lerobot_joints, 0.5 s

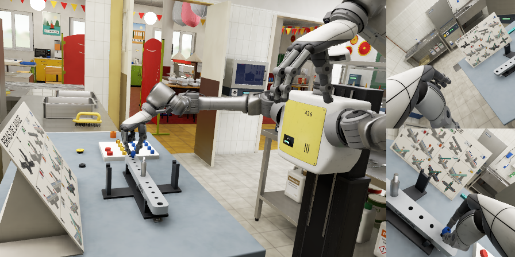R joints 70 51 -59 104 53 -78 60, 734 -160 90, 0 0 -100, 99 11 0, 4, tips 16 35 134, 17 63 135, 7 49 68, -11 47 60. L joints 66 87 -14 111 91 -104 40, 539 438 386, 0 0 -100, -100 0 0, 104, tips 9 10 133, 25 -112 135, 7 -113 135, -11 -113 131. Torso joints 643. Base. Camera 964 911 440, -39 -89 -23, -92 38 9
{"right_j1.pos": 69.7, "right_j2.pos": 50.7, "right_j3.pos": -58.7, "right_j4.pos": 103.8, "right_j5.pos": 53.3, "right_j6.pos": -77.9, "right_j7.pos": 60.4, "right_grip.pos": 4, "right_thumb_x.pos": 16.0, "right_thumb_y.pos": 34.9, "right_thumb_z.pos": 134.2, "right_index_x.pos": 17.0, "right_index_y.pos": 62.5, "right_index_z.pos": 135.3, "right_middle_x.pos": 7.1, "right_middle_y.pos": 48.6, "right_middle_z.pos": 67.8, "right_ring_x.pos": -11.4, "right_ring_y.pos": 46.7, "right_ring_z.pos": 60.3, "left_j1.pos": 66.1, "left_j2.pos": 87.3, "left_j3.pos": -13.6, "left_j4.pos": 110.6, "left_j5.pos": 90.9, "left_j6.pos": -104.0, "left_j7.pos": 40.0, "left_grip.pos": 100, "left_thumb_x.pos": 8.8, "left_thumb_y.pos": 9.9, "left_thumb_z.pos": 133.1, "left_index_x.pos": 24.9, "left_index_y.pos": -112.5, "left_index_z.pos": 134.8, "left_middle_x.pos": 6.5, "left_middle_y.pos": -112.6, "left_middle_z.pos": 135.3, "left_ring_x.pos": -11.3, "left_ring_y.pos": -113.2, "left_ring_z.pos": 131.3, "t1.pos": 643.2, "forward.pos": 0.0, "left.pos": 0.0, "turn_left.pos": 0.0}

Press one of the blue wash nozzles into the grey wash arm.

{"right_j1.pos": 69.4, "right_j2.pos": 50.8, "right_j3.pos": -58.7, "right_j4.pos": 103.9, "right_j5.pos": 52.9, "right_j6.pos": -77.5, "right_j7.pos": 60.5, "right_grip.pos": 0, "right_thumb_x.pos": 17.9, "right_thumb_y.pos": 57.3, "right_thumb_z.pos": 126.3, "right_index_x.pos": 20.7, "right_index_y.pos": 41.6, "right_index_z.pos": 126.7, "right_middle_x.pos": 7.1, "right_middle_y.pos": 48.6, "right_middle_z.pos": 67.5, "right_ring_x.pos": -11.6, "right_ring_y.pos": 46.9, "right_ring_z.pos": 60.4, "left_j1.pos": 66.1, "left_j2.pos": 87.3, "left_j3.pos": -13.6, "left_j4.pos": 110.6, "left_j5.pos": 90.9, "left_j6.pos": -103.9, "left_j7.pos": 40.0, "left_grip.pos": 100, "left_thumb_x.pos": 8.8, "left_thumb_y.pos": 9.9, "left_thumb_z.pos": 133.1, "left_index_x.pos": 24.9, "left_index_y.pos": -112.5, "left_index_z.pos": 134.8, "left_middle_x.pos": 6.5, "left_middle_y.pos": -112.6, "left_middle_z.pos": 135.3, "left_ring_x.pos": -11.3, "left_ring_y.pos": -113.2, "left_ring_z.pos": 131.3, "t1.pos": 643.2, "forward.pos": 0.0, "left.pos": -0.1, "turn_left.pos": 0.0}
